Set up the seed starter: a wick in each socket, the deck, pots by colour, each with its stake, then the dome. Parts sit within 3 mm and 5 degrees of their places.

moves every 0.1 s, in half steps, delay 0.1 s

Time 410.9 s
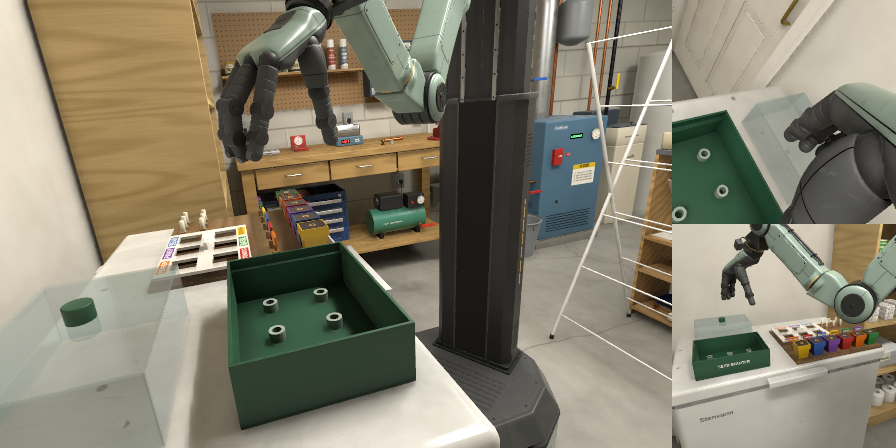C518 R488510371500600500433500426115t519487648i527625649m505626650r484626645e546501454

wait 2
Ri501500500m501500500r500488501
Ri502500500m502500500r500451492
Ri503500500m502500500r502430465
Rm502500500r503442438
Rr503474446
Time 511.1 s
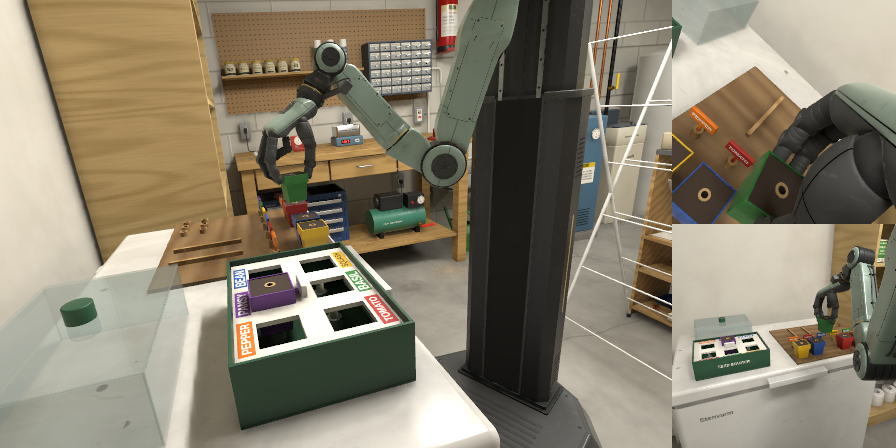C518 R475535454500600501411500454051t520519648i531590650m508589650r486550569e561538465

R520502408498460499500
R519504410498460499500
R521504411498462499500
R521502411498462499500
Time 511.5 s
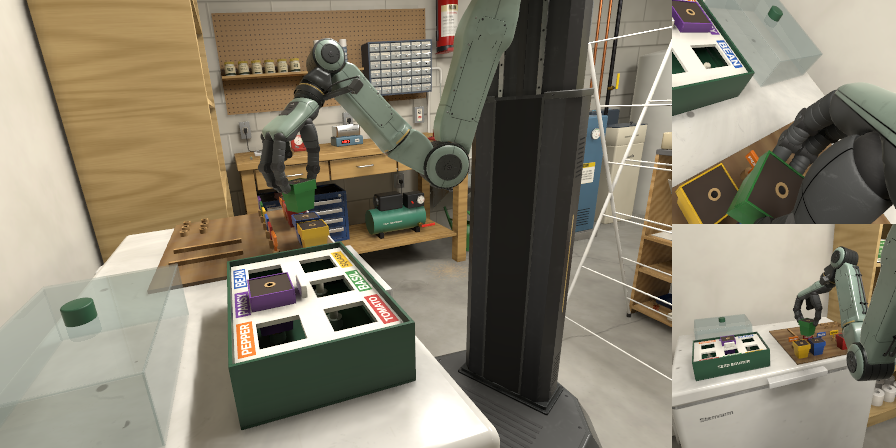C518 R480536434500600501428501430051t520519648i531590650m508589650r486550569e560538461

R521502411498460499500
R519502410498460499500
R519502410497462501500
R519502410497462501500
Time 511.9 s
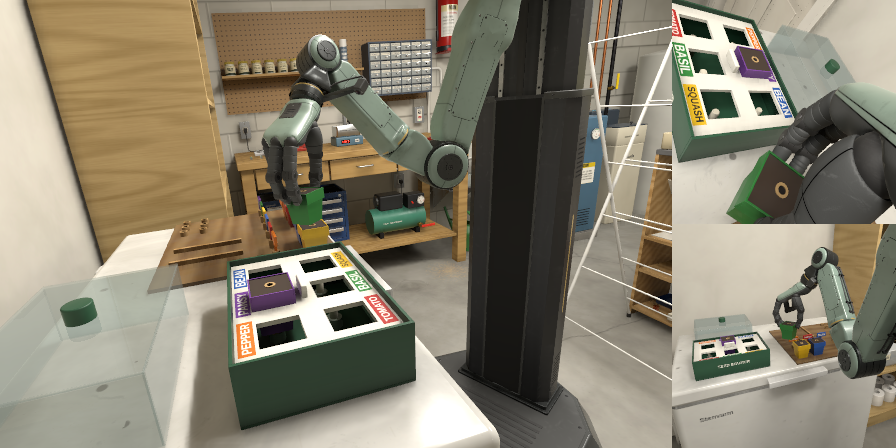C518 R484537414500600501452501413051t520519648i531590650m508589650r486550569e557536456

R521504411498462499500
R519502410498462499500
R519502410498460499500
R519502410498460499500
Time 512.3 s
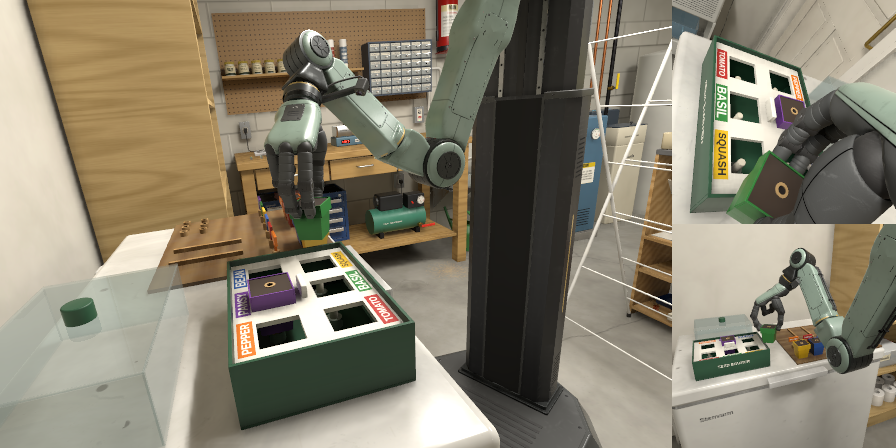C518 R489538395500600501478501402051t520519648i531590650m508589650r486550569e553534449

R519504410497462501500
R519504410497462501500
R520504412498462499500
R517506418498466499500
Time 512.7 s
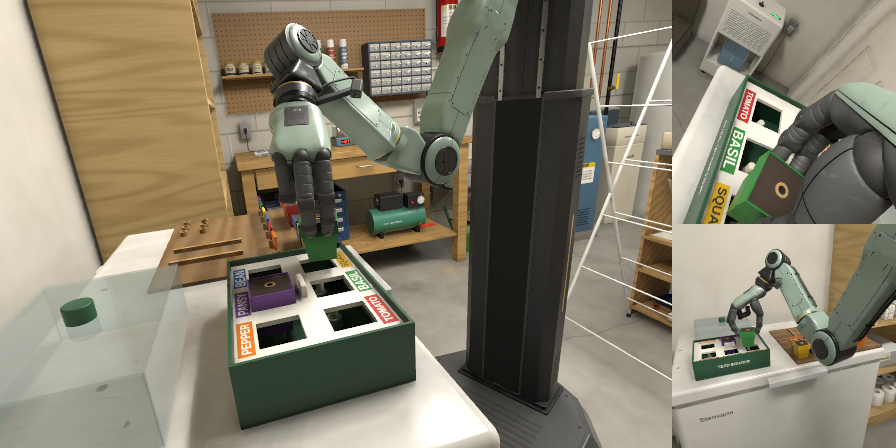C518 R494539375500600501508501400051t520519648i531590650m508589650r486550569e547530439

R511510441498476499500
R506510468497486501500
R501506487497494501500
R499500497498498499500
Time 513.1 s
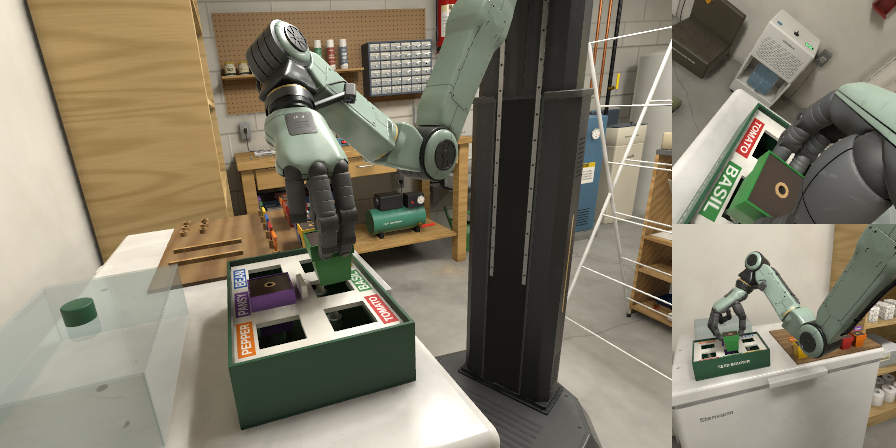C518 R497541361500600501526501404051t520519648i531590650m508589650r486550569e544527432

hold
hold
hold
hold
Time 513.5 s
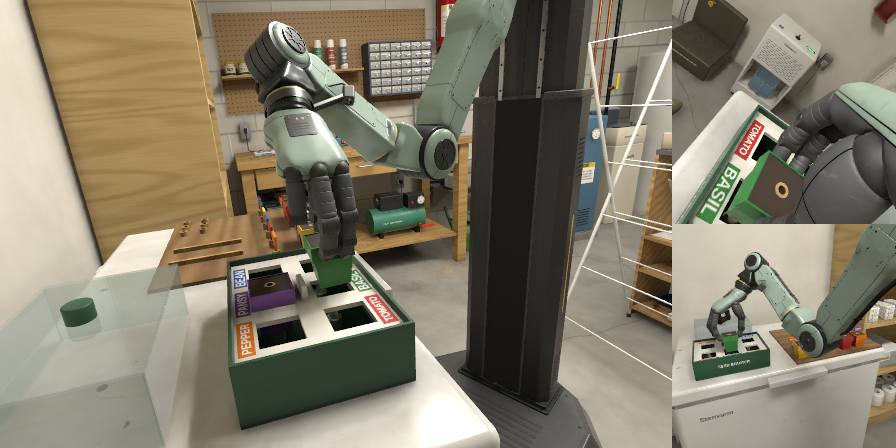C518 R496541361500600500527500404051t520519648i531590650m508589650r486550569e544526432

hold
R497500501
hold
hold
hold
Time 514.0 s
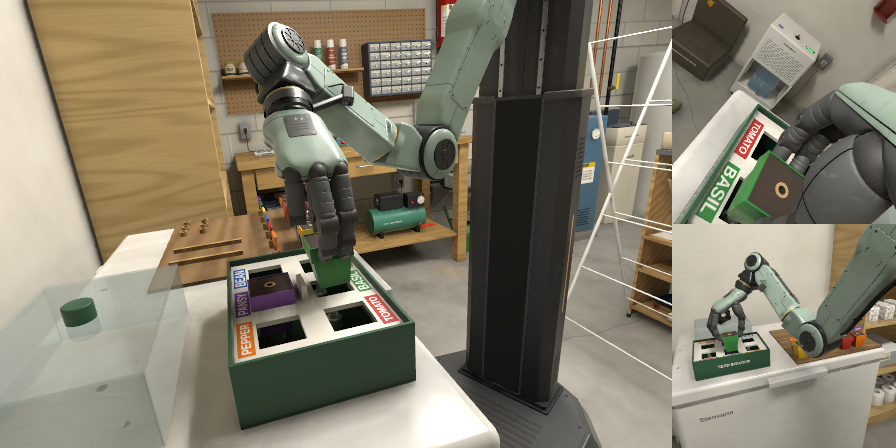C518 R496541361500600500527500404051t520519648i531590650m508589650r486550569e544526432

R502502501496498505500
R503504499494496508500
R503510499498496505500
R502518501
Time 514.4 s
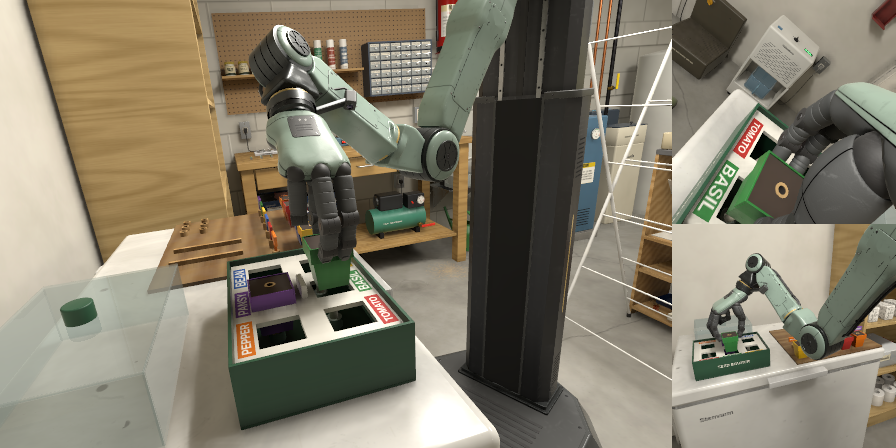C518 R496542361497600498529499404051t520519648i531590650m508589650r486550569e545527433

R500528500
R498534499
R500532500
R502526501
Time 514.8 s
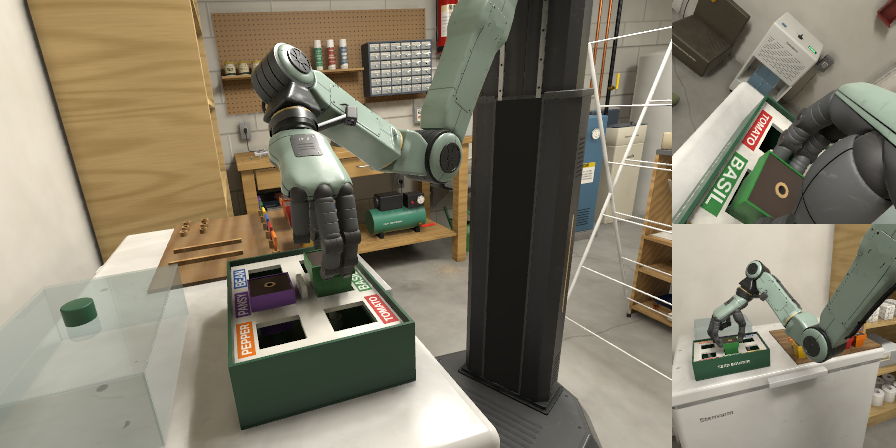C518 R496548361497600498530499404051t520519648i531590650m508589650r486550569e547528434

R502522501
R500520500
hold
R500504500
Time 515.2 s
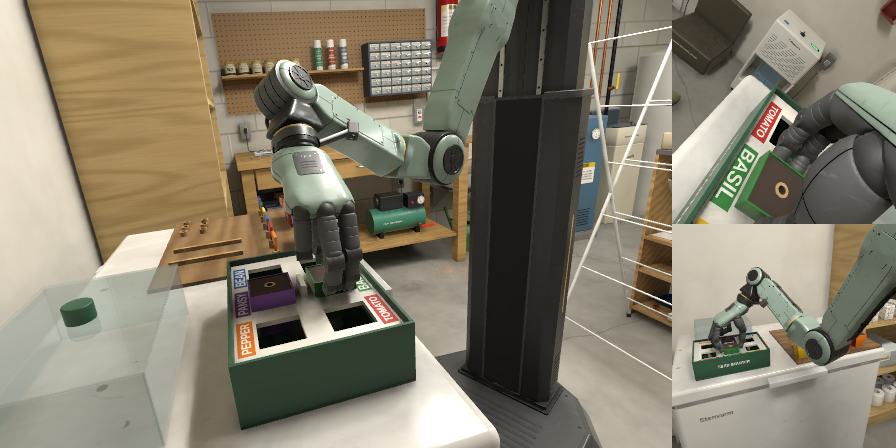C518 R496553361497600498530499404051t520519648i531590650m508589650r486550569e549530435

R500500500
hold
Rt500505500
R500500500t500502500i500499500m500499500
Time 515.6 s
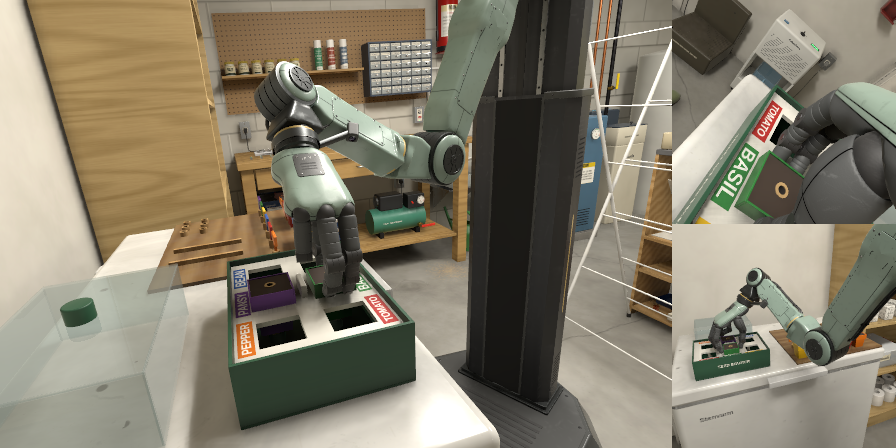C518 R496553361497600498530499404051t520519648i531590650m508589650r486550569e549530435

Rt500499500i500501500m500501500
hold
Rt500499500i500501500m500501500
Rt500499500i500501500m500501500
R500498500t500497500i500503500m500503500
R500484500t500495500i500506500m500507500r500499503
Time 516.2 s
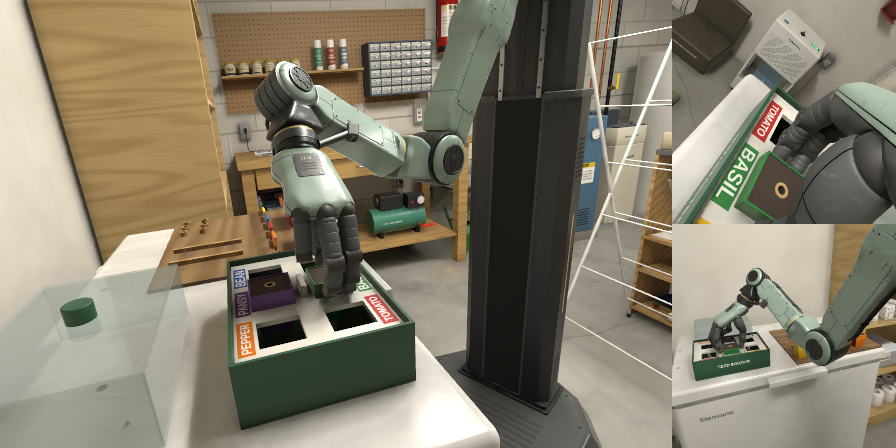C518 R496553361497600498530499404055t520517649i531592650m508591650r486550569e549530435

R500468504500502500500t500497500r500499506
R495466520500508500500t500499500r500499507
R491476540500514500500r500499506
R487486564498524499500r500499504
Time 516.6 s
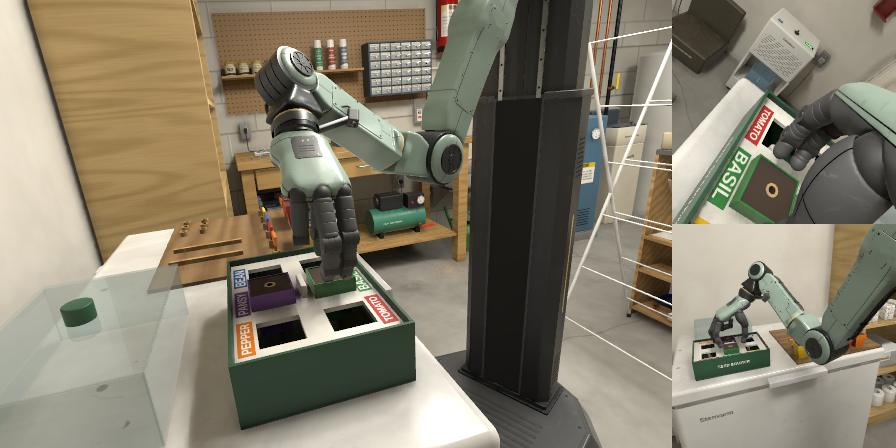C518 R496547364496600498526499403064t520514649i531597650m508598650r486549576e548529435

R482492584499532497500r500500503
R480496592501536498500t500501500
R480500594501536498500
R480502594501536498500
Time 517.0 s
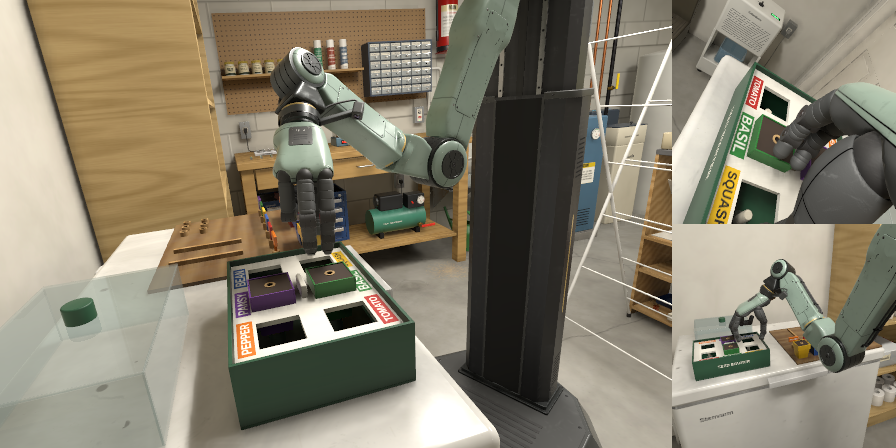C518 R492545382497600498501498400064t520514649i531597650m508598650r486549579e553533444

R480504592503534499500
R480504592503534499500
R480504594503536499500
R480506594503536499500
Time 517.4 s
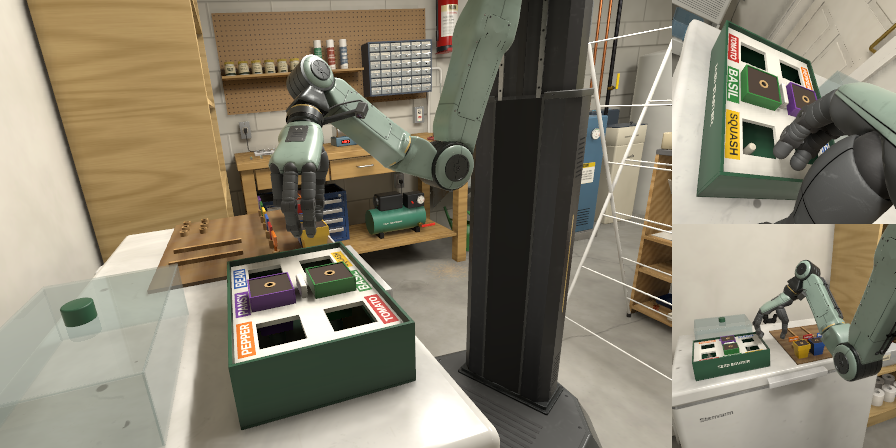C518 R487546403497600498475498403064t520515649i531597650m508598650r486549580e559537453

R480506594501536498500
R480504594501536498500
R480504594502536501500
R478506593503536499500
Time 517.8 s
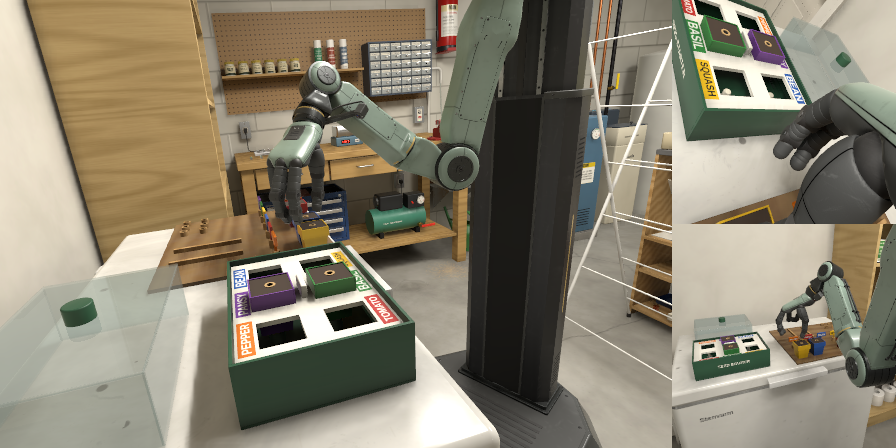C518 R483547423498600498449498414064t520515649i531597650m508598650r486549580e565539459

R478504593503536499500
R478504593503536499500
R480506594503536499500
R480506594503536499500
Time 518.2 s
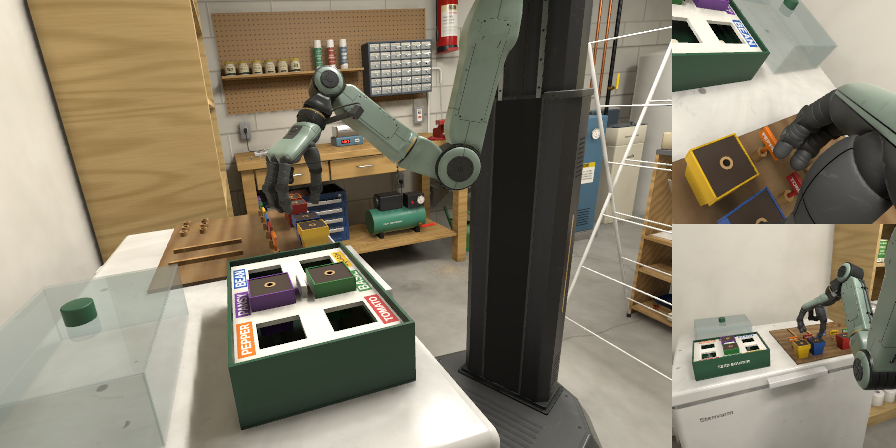C518 R479548444499600499428499431064t520515649i531597650m508598650r486549580e568539463

R480506594503536499500
R480506594503536499500
R478506593501536498500
R479508589500534500500
